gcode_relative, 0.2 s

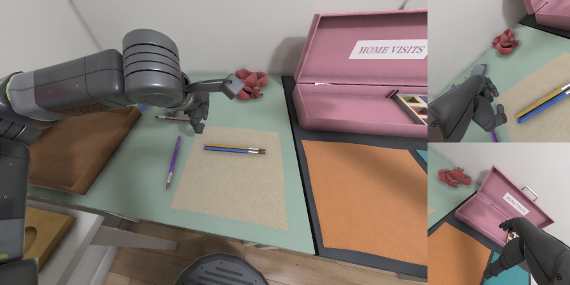R 504 -332 973, 0 0 -100, 100 0 0, 96, tips 15 -12 123, 21 106 124, 4 106 125, -13 107 122, -28 104 102. L 531 120 834, -1 0 -100, -100 0 1, 9, tips 18 -30 106, 18 -64 108, 6 -44 74, -10 -40 66, -22 -39 60. Base. Head 12 32. Camera 262 17 1115, 59 17 -79, 19 -98 -7

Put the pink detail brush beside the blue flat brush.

T2 G91 G1 X15.2 Y28.3 Z2.1 A0.1 B-0.4 C-0.5 S9.9
